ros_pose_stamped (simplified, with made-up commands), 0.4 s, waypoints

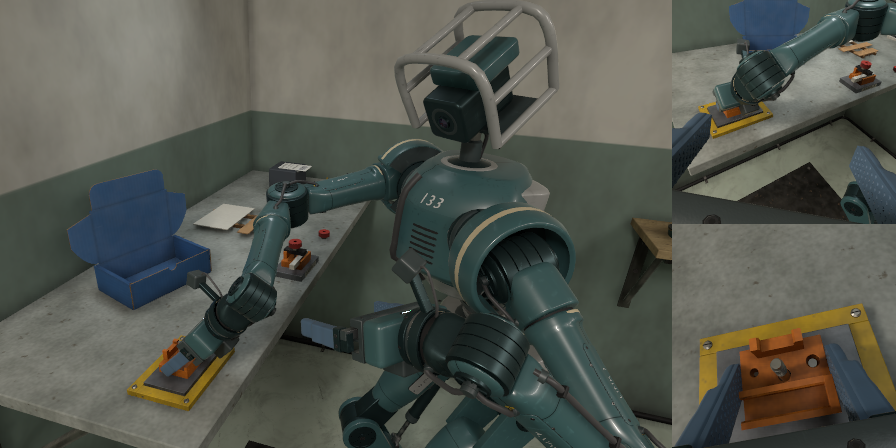R 563 63 37, 61 -33 -72, -47 -88 1, 64. L 319 277 237, 43 -84 -34, -90 -41 -14, 110. Base. Camera 450 764 585, -20 -90 -39, -98 20 4
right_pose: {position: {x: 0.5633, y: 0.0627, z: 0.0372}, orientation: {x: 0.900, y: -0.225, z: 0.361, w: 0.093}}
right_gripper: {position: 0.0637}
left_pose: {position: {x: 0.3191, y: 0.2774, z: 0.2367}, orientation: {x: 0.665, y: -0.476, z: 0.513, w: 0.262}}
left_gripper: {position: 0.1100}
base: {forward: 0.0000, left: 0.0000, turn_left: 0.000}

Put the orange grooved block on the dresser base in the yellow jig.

right_pose: {position: {x: 0.5633, y: 0.0627, z: 0.0322}, orientation: {x: 0.900, y: -0.224, z: 0.361, w: 0.093}}
right_gripper: {position: 0.0550}
left_pose: {position: {x: 0.3189, y: 0.2773, z: 0.2368}, orientation: {x: 0.665, y: -0.476, z: 0.513, w: 0.262}}
